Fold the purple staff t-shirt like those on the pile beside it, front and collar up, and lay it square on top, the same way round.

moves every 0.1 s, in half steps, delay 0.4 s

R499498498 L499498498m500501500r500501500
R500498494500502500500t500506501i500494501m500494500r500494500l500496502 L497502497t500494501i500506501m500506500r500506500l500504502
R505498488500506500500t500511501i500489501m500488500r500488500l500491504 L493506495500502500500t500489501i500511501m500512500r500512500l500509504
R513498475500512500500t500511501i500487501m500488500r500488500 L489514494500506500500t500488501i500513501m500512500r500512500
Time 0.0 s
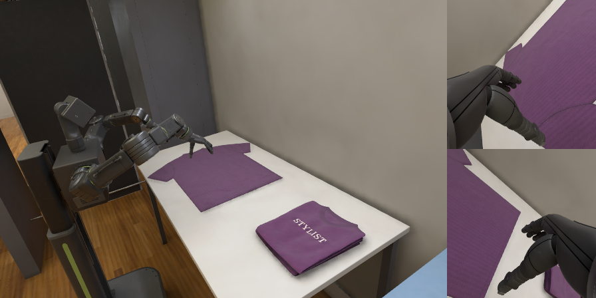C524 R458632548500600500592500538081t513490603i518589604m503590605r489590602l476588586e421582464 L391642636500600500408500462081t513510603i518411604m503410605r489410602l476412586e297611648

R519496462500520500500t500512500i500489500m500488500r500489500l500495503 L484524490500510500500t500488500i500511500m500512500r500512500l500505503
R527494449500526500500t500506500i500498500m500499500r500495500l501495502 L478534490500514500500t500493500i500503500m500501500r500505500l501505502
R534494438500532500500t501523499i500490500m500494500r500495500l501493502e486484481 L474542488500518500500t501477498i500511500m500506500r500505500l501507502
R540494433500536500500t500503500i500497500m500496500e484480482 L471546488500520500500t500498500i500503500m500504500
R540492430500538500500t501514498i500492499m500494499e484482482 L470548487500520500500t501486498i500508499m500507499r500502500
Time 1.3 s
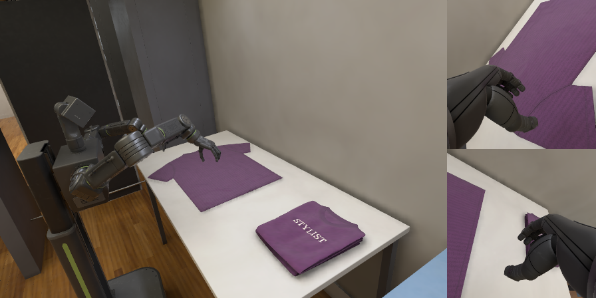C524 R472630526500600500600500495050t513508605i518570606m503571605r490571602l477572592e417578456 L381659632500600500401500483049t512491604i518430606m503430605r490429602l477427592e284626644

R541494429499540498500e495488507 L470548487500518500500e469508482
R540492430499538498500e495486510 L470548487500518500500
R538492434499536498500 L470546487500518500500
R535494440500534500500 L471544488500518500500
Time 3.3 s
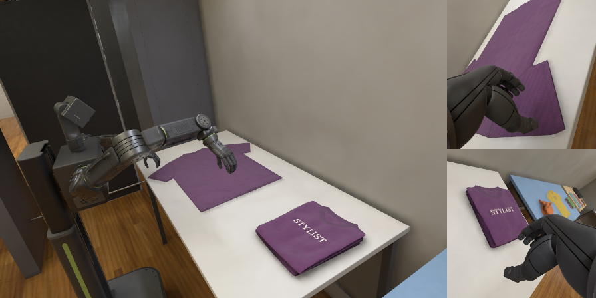C524 R489627497500600500583500444050t513508605i518570606m503571605r490571602l477572592e416577456 L369680627500600500401500511049t512492604i518429605m503430605r490429602l477427592e272632637

R482508510500492500500 L497502500
R470516524500484500500 L494504500
R458526534500478500500 L493506501
R446538545500470500500 L491508502
R439546549501466502500 L490510504
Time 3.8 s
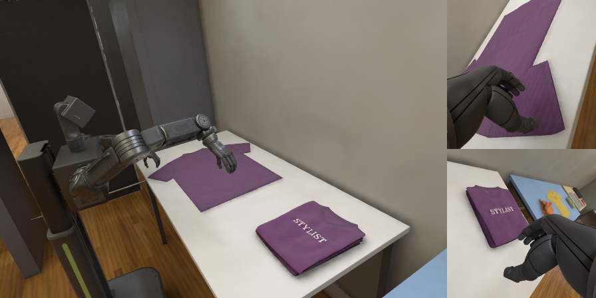C524 R489627497500600500583500444050t513508605i518570606m503571605r490571602l477572592e416577456 L369680627500600500401500511049t512492604i518429605m503430605r490429602l477427592e271632636

R436552551501462502500 L489510502
R436558551501460502500e499506490 L487512503
R439562549501460502500 L487514503
R442566546501460502500 L487516503
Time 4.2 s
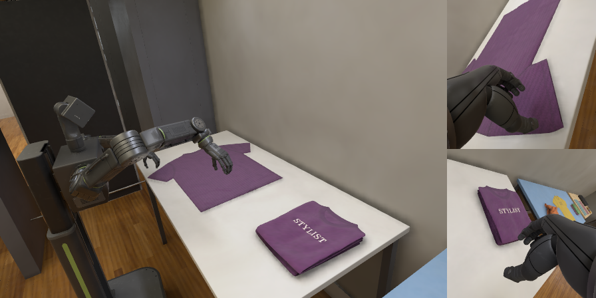C524 R483631502500600500588499453050t513508605i518570606m503571605r490571602l477572592e415577454 L368681628500600500401500511049t512492604i518429605m503430605r490429602l477427592e271632636

R443568545501460502500 L489516502e495492497
R446572542501460502500e522538491 L489516502e497486500
R449574539500460500500e525550489 L491516502e499484498
R452578537501460502500e529568485 L491518502e499486498
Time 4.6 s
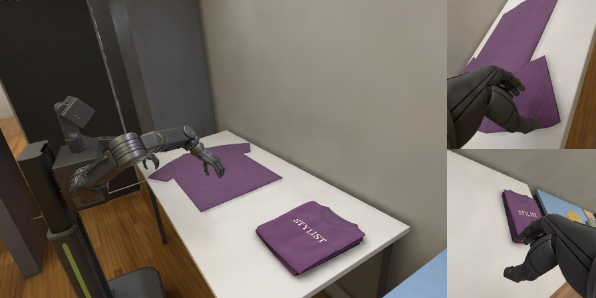C524 R473640511500600500596500473050t513508605i518570606m503571605r490571602l477572592e415578452 L366683628500600500401500511049t512492604i518429605m503430605r490429602l477427592e269633635

R455578534503460500500e531576484 L493516501
R458580531503460500500e528574486 L492516499
R460582527502460499500e525576489 L492516499
R463584525500460500500e520570493 L493518501e503490503
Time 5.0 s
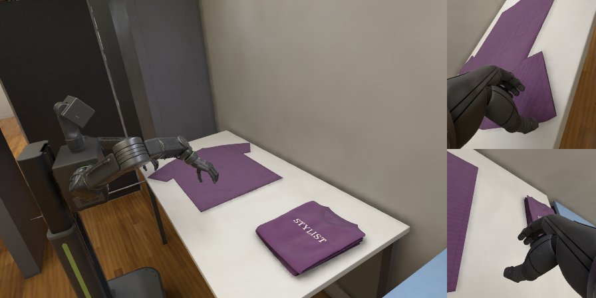C524 R464653519500600499600500499050t513508605i518570606m503571605r490571602l477572592e419586451 L364686629500600500401500511049t512492604i518429605m503430605r490429602l477427592e268631634

R466582522500462500500 L494518500e505486506
R472580519501466502500 L496518501e509486508
R474578515501472502500 L497516500e505490506
R477578513501478502500e514562507 L496516498
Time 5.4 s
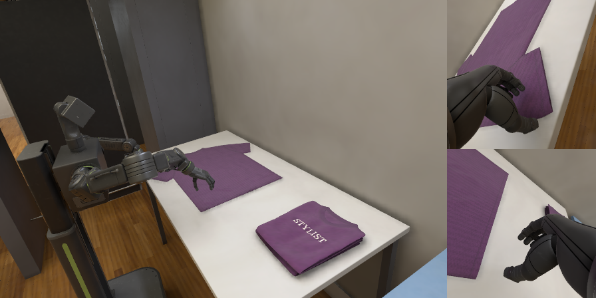C524 R458665524500600500598500518050t513508605i518570606m503571605r490571602l477572592e422595449 L363688629500600500401500511049t512492604i518429605m503430605r490429602l477427592e267630634

R480574510502484499500e512562505 L496514498
R485568508502488499500e510558505 L496512498e507492505
R488558505502490499500 L499510498e508484509
R490548504500492500500 L499508498
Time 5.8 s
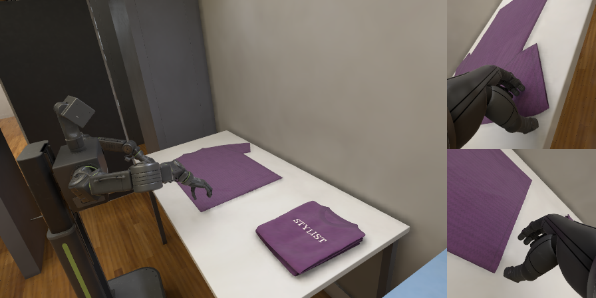C524 R453678528500600500593500537050t513508605i518570606m503571605r490571602l477572592e425604449 L363692630500600500401500511049t512492604i518429605m503430605r490429602l477427592e268628635

R493534501 L499506498
R494524500500496500500 L499504498
L499504498501500502500
hold
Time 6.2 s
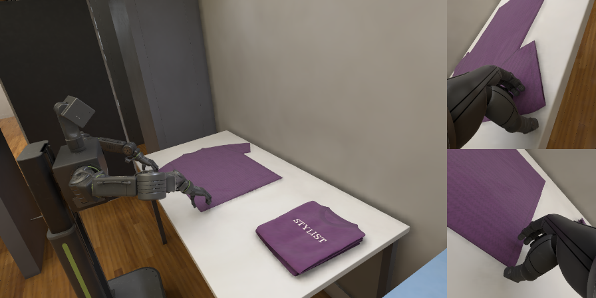C524 R450690530500600500589500545050t513508605i518570606m503571605r490571602l477572592e427613450 L362694630500600500401500511049t512492604i518429605m503430605r490429602l477427592e269627635

hold
Lm500499500
Ri500499499
hold
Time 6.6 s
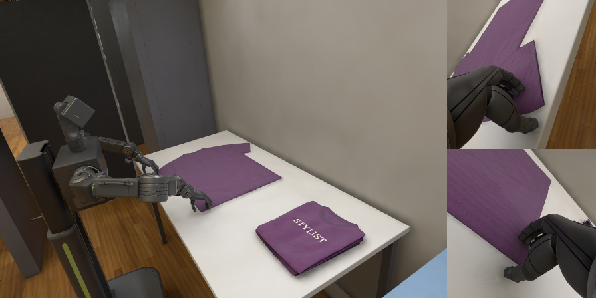C524 R449694530500600500588500547050t513508605i517571606m503571605r490571602l477572592e428615451 L362695630501600500401501511049t512492604i518430605m503430605r490429602l477427592e269626636

R500504500t500501500r500496500l500497500 L499502498500500500500t501497500i500501500m500500501r500505500l500505500
R500504500502500499500t500510499i500495500m500497500r500494500l500495500 Lt501489500i500505500m500502501r500506500l500506500
R503504500t500502500i500497501m500498501r500498500l500499500 L502504499500500497500t500499500i500501500m500501500r500504500l500503500
R503504500503500497500t500506499i500495500m500498500r500497500l500497500 L502504499499500496500t501486498i500508499m500505499r500504500l500503500
R503504500503500497500t501517497i500489499m500494500r500495500l500495500 L502504499t499500500i500502500m500502500r500501500l500501500
R503504500t500501500i500497500m500496500r500498500l500498500 L502504499499500496500t500495500i500504500r500503500l500503500
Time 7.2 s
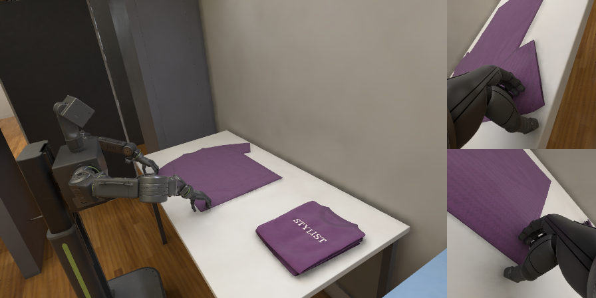C524 R449695530501600500588499548050t513508605i517571605m503571605r490571602l477571592e428615451 L363695630501600500401501511049t512491604i518430605m503430605r490430602l477429592e270626636

R503504500500500497500t499499501i500497501m500496501r500497500l500498500 L504504499t501484497i500510499m500505500r500504500l500504500
R503504500t500503500i500497500m500499500r500495500l500496500 L504504499t503469488i500518496m500510498
R503504500t501518495i500490498m500496499 L504504499t505460479i499524492m500514496r500504500l500504500
R504504502t503533487i500482495m501491498r500496500l500496500 L504502499t503476487i499518495m500511498r500506500l500506500
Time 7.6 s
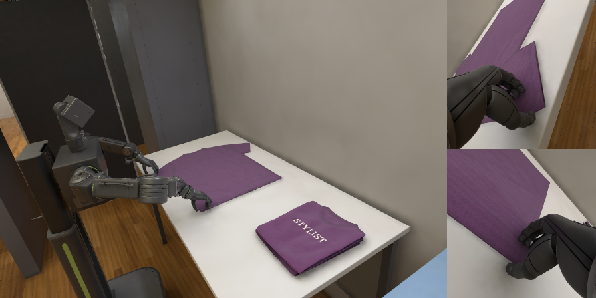C524 R450695530503600502588497548036t513517604i517565605m503567605r490565602l477566592e427616451 L363695630503600500401503511034t513481604i518435605m503434604r490435602l477434592e269626636

Rt505537480i500478493m501488497r500497500l500497500 L504500499t501493498i500511497m500506500r500507500l500506500
R503502500t503523488m500490498r500496500l500496500 L504500499t500500502i501509498m500502501r500506500l500506500
R503502500t502515492r500496500l500495500 L504502499t500503503i501507499r500505500l500505500
R506502500t502511495i498485495r500495500l500495500 L504502499t500505503i500504500m500501501r500504500l500505500
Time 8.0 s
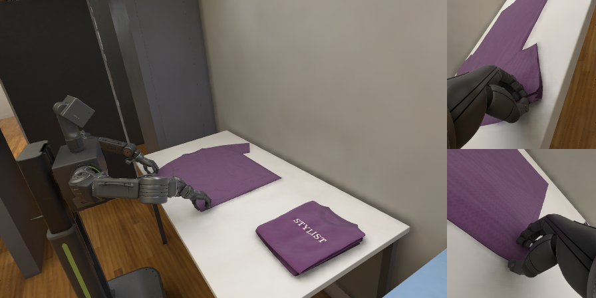C524 R451695531504600502588496548024t513525603i517559605m503563604r490560602l477562592e428617451 L364695630504600500401504511000t515457596i517447603m503443603r490440602l477438592e270626636

R506502500m500493498r500496500l500495500 L503502497t500505503l500502500
R506502500t501508497i499487496m500494499r500497500 L503502497t500508503i500499500m500499501r500499500l500499500
R506502500t503518489i500480492m501490497r500498500 L504502499t499508505i500500502m500502502r500505500l500505500
R506504500t505523484i500477490m501489496r500498500l500499500 L506502498
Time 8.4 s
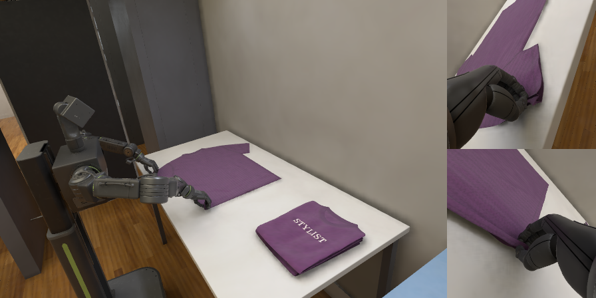C524 R451695531504600502588496548000t514543598i519554604m503556604r490555602l477558592e428617452 L365695629504600500401504511000t514458598i518450603m503447603r490447602l477446592e271626637

R506504500t504524483i498477490m501488495l500498500 L506502498t499504503i500501501m500503501r500506500l500506500
R505504503i498476489 L504504499t499501501i500504500m500504500r500506500l500506500
Rt505525482m500488495r500498500l500498500 L504506499t500499501i500504500m500505500r500506500l500506500
R504504502i499475489 Li500504500m500505500r500506499l500506500
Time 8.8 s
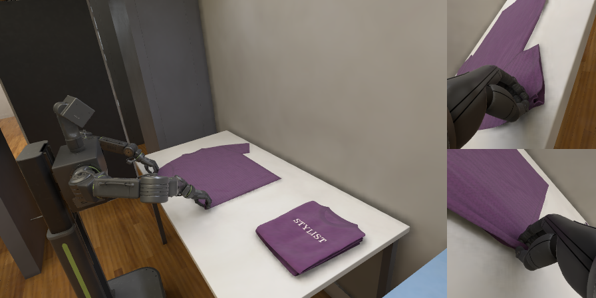C524 R452695532504600502588496548000t515542598i519553605m503555605r490551602l477553592e428616453 L366695629504600500401504511000t513463602i518452605m503450605r490451603l477450592e272626638

Lt500498501i500505500m500505500
R502504499m501488495l500499500 Lt500499501i500506499m500505500
Rt505526481i499474488m501488495r500499500 Lt500501500m500505500
Rl500499500 Lt501490497i499507498m500503499r500501500
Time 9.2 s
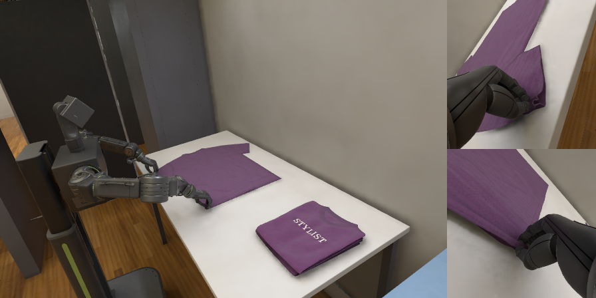C524 R453695532504600502588495548000t514543598i517553605m503554604r490550602l477551592e428616453 L367694629504600500401504512000t513464604i518454605m503454605r489457603l477456592e273626638

Rr500499500l500499500 Lt504471487i498516493m501507496
Ri498473488m502490496r500499500l500499500 Lt507457473i497523487m501511493
Rt504526480r500499500l500499500 Lt509457468i497526484m501511492
Rr500499500 Li497525485m501512492
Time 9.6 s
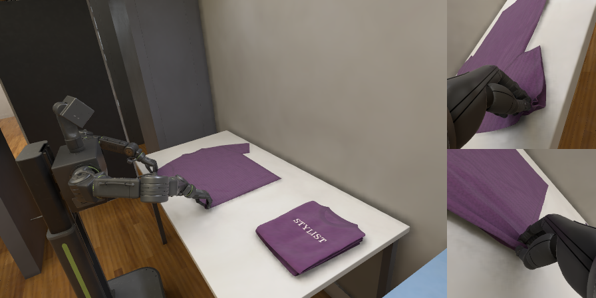C524 R453695532504600502588495548000t515543599i518553605m502551604r490548602l477549592e428616453 L367694629504600500401504512000t512465605i518458606m503460606r489461602l477460592e273626638

Rt504527480i498473487m501490496r500499500l500499500 Lt508462470
hold
Ri498472487r500499500
Rt504528479l500499500 Lt509466472
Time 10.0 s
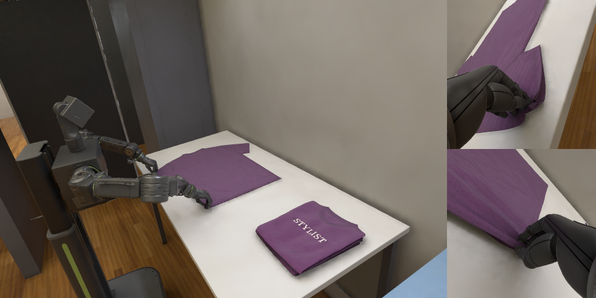C524 R453695532504600502588495548000t515543599i518553606m503549604r490547602l477548592e428616453 L367695629504600500401504511000t512457603i518460605m504460605r489462602l477460592e273626638

Rr500499500
Rm501489495 Lt508467473
Ri498471486r500499500
Rt504528478
Lt509469474
Ri498471486 Lm502511494
L498500501
L500494500t508470475m501508495
L500486500t508474478m501505497
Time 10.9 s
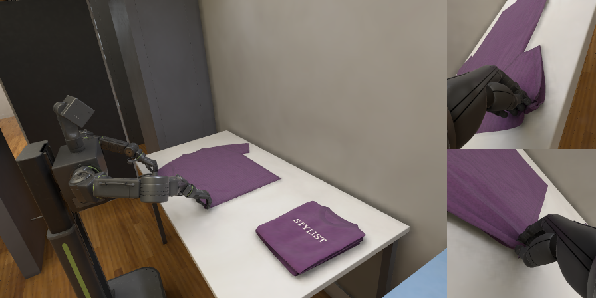C524 R453695532504600502588495548000t515544600i518553606m504549604r490544602l476547592e428616453 L367695629504600500401504511000t511450600i518461604m503461604r489462602l477460592e273626638

Rl501499500 L502480499t508475479i497521487
L503474500
L503474500
L503476500t508476480
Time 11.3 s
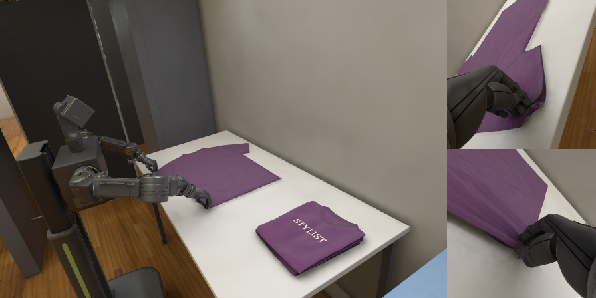C524 R453695532504600502588495548000t515544600i518553606m504549604r490544602l476547592e428616453 L367695629504600500401504511000t511445598i518462604m504467601r489462602l477460592e273626638

L502480499
L502486499t503509504i499500500m499493503r500497500l500499500
Lt502512504i500499501r500496500l500496500
hold
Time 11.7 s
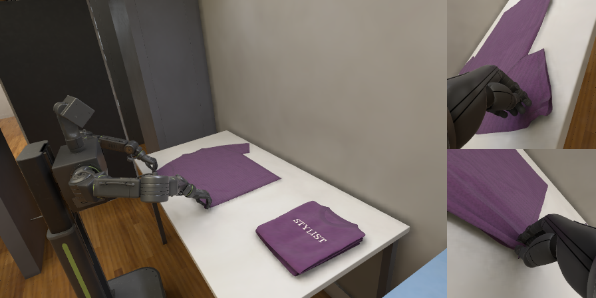C524 R453695532504600502588495548000t515544600i518553606m504549604r490544602l477546592e428616453 L367691629504600500401504511000t511445597i518462604m504467601r489462602l477460592e272626638

L499498498t501509504i501502499
Li501502498m498493503
Lt500512507i501498499m498492504
Lt499512506m498492503
